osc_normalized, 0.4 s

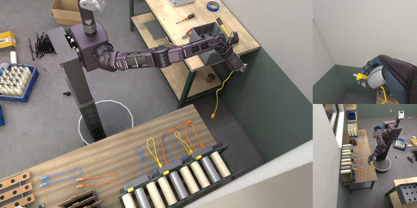R 628 -545 1370, 70 -12 -71, -17 -99 0, 10, tips 12 28 105, 19 50 105, 5 50 105, -9 36 47, -18 35 43. Base. Camera -160 -917 2232, 30 39 -87, 86 -50 8

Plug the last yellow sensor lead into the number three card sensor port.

[0.000, 0.000, 0.000, 0.000, 0.000, 0.000, 1.00, 0.000, 0.000, 0.000, 0.000, 0.000, 0.000, 0.000, 0.000, 0.000, 0.000, 0.000, 0.000, 0.000, 0.000, 0.000, 0.000, 0.000, 0.000]
